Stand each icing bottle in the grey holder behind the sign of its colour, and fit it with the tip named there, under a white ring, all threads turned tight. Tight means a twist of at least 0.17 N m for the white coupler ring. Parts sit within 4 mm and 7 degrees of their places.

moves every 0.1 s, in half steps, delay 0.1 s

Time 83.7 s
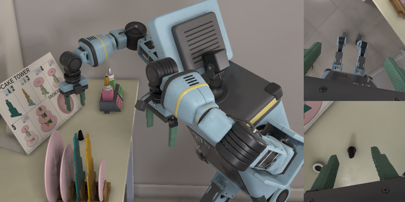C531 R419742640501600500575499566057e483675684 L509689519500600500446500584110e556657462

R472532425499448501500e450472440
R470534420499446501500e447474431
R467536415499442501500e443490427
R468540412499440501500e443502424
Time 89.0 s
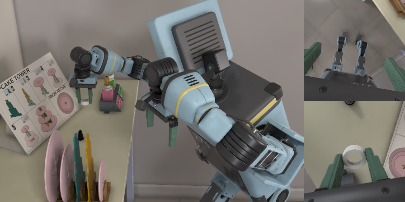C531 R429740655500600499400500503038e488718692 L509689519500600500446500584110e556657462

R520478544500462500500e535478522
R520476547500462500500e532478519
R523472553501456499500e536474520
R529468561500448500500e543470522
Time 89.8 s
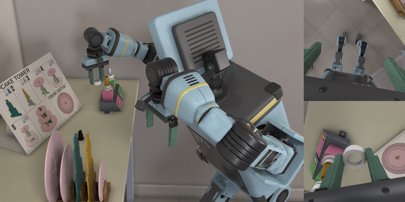C531 R440728679500600499423500437038e506706702 L509689519500600500446500584110e556657462

R533470574500430500500e548468509
R526500558500430500500e537492506
R519524540500434500500e527514505
R508534520501450501500
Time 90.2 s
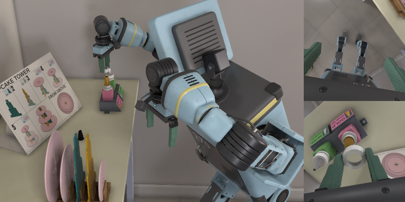C531 R447722695500600499466499406038e517700704 L509689519500600500446500584110e556657462

R501530507501470501500
R500516500500486500500
hold
hold
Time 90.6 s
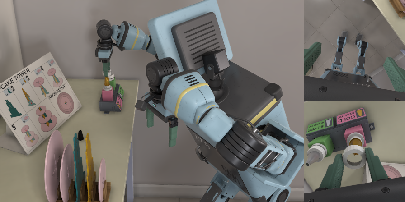C531 R448728698500600500492500400038e520703704 L509689519500600500446500584110e556657462

hold
R500508497
R499520496
R500534497e507516502
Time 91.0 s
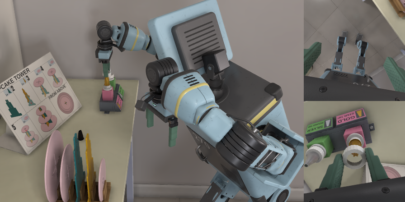C531 R448729697500600500492500400038e520703704 L509689519500600500446500584110e556657462

R500542497e507524502
R499540499e503522500
R500534500e506512500
R500528500
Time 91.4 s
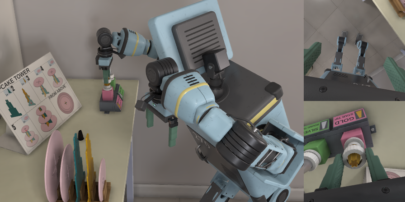C531 R448738697500600500492500400038e521707705 L509689519500600500446500584110e556656462

R500522500
R500520500
R500516500
R500508500
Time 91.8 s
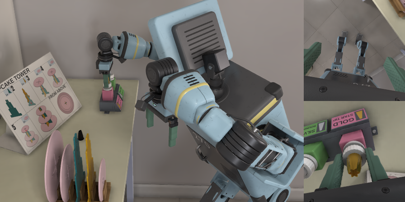C531 R448742697500600500492500400038e522708705 L509689519500600500446500584110e556656462

hold
hold
R500508500499544499500
R500508500499588499500
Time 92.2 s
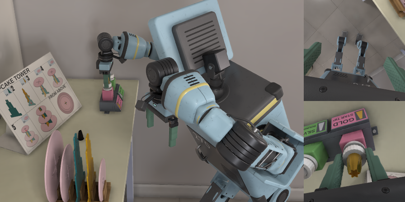C531 R448743697500600500487500401038e523708705 L509689519500600500446500584110e556656462

R499508499501604499500e500498500
R499508499501608499500e497496500
R500508500499608499500
R500508500499606499500
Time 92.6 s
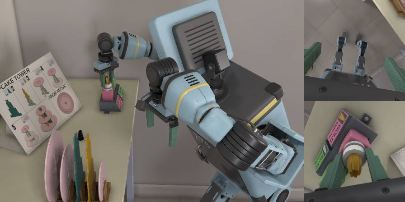C531 R448743697500600500422500438038e523708705 L509689519500600500446500584110e556656462

R499506499499608499500e500496500
R499506499500606500500
R500506500501606499500
R499506501499606499500
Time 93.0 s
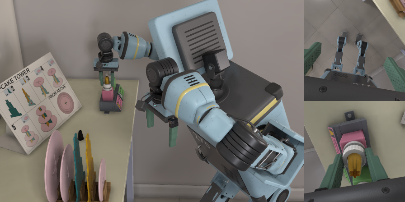C531 R448743697499600500401499513038e523708705 L509689519500600500446500584110e556657462

R499506501499606499500e500500500
R499506499501608499500
R500506500501606499500
R499506501499608499500e500500500
